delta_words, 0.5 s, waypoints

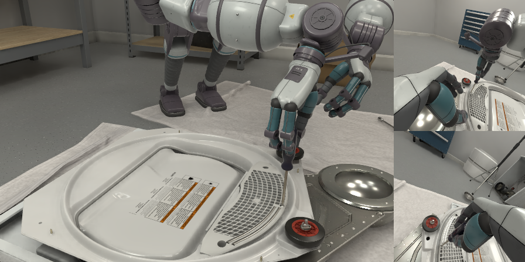R 196 334 681, 0 100 0, -73 0 -69, 14, tips 21 40 153, 33 76 154, 8 73 154. L 332 316 875, -69 70 -17, -24 0 97, 46, tips 21 -25 153, 34 -91 155, 9 -92 154. Camera 600, 0 41 91, 100 0 0

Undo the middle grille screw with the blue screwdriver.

R left 1 down 6 away 2 ccw 43 close 14t502519494i497486495m501494498 L down 1 tipaway 0 open 1t500501500i500500500m500500500
